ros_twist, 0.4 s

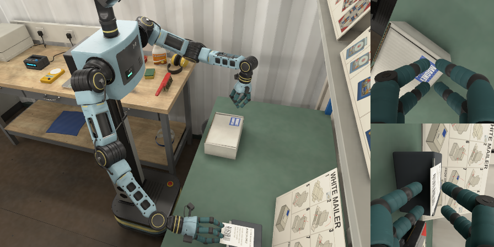R 602 -455 939, 97 16 -20, 20 3 98, 24, tips 19 -21 131, 19 20 131, -19 20 131, -19 -20 131. L 569 198 1020, -12 -8 -99, 83 55 -14, 6, tips 18 11 131, 19 -11 131, -19 -11 131, -19 10 131. Base. Camera 660 -866 1846, -26 69 -67, 95 29 -6

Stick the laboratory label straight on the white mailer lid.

right_twist: {linear: {x: 0.003, y: 0.000, z: 0.002}, angular: {x: 0.00, y: -0.03, z: 0.00}}
right_gripper: {position: 0.015}
right_thumb: {thumb_x: 0.000, thumb_y: 0.010, thumb_z: 0.002}
right_index: {index_x: 0.000, index_y: -0.007, index_z: 0.003}
right_middle: {middle_x: 0.000, middle_y: -0.007, middle_z: 0.003}
right_ring: {ring_x: 0.000, ring_y: 0.003, ring_z: 0.003}
left_twist: {linear: {x: -0.001, y: 0.000, z: 0.001}, angular: {x: 0.00, y: 0.00, z: 0.00}}
left_gripper: {position: 0.006}
left_thumb: {thumb_x: 0.000, thumb_y: 0.000, thumb_z: 0.000}
left_index: {index_x: 0.000, index_y: 0.000, index_z: 0.000}
left_middle: {middle_x: 0.000, middle_y: 0.000, middle_z: 0.000}
left_ring: {ring_x: 0.000, ring_y: 0.000, ring_z: 0.000}
cmd_vel: {linear: {x: 0.000, y: 0.000}, angular: {z: 0.000}}
